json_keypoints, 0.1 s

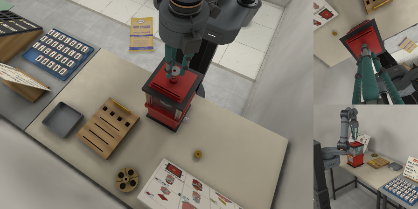R 465 81 335, 1 0 -100, 25 -97 1, 33. Base. Camera 755 191 754, -35 -21 -91, -50 86 -1
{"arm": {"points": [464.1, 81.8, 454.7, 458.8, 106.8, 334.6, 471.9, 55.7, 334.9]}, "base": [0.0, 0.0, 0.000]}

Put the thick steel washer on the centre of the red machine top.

{"arm": {"points": [462.7, 81.0, 451.7, 460.8, 90.2, 331.7, 465.8, 70.8, 331.8]}, "base": [0.0, 0.1, 0.000]}
